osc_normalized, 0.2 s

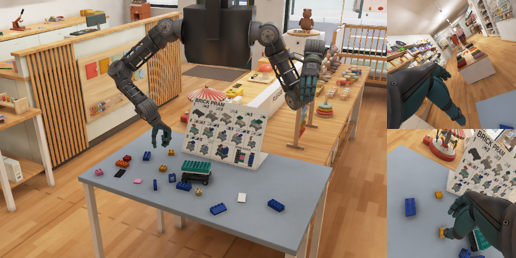R 333 -208 126, 19 -10 -98, -84 51 -21, 38, tips 15 20 125, 24 73 126, 7 73 126, -10 41 66. L 449 437 466, 34 -1 -94, -94 0 -34, 96, tips 15 12 123, 21 -106 124, 4 -106 125, -13 -107 122. Base. Camera 1816 451 959, -86 -28 -42, -30 95 -2

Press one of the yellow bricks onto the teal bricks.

[0.000, 0.000, 0.000, 0.000, 0.000, 0.000, 0.21, 0.000, 0.000, 0.000, 0.000, 0.000, 0.000, 0.000, 0.000, 0.000, 0.000, 0.000, 0.000, 0.000, 0.000, 0.000, 0.000, 0.000, 0.000, -1.00, 0.000, 0.000, 0.000, 0.000, 0.000, 0.000, 0.000, 0.000, 0.000, 0.000, 0.000, 0.000, 0.000, 0.000, 0.002]
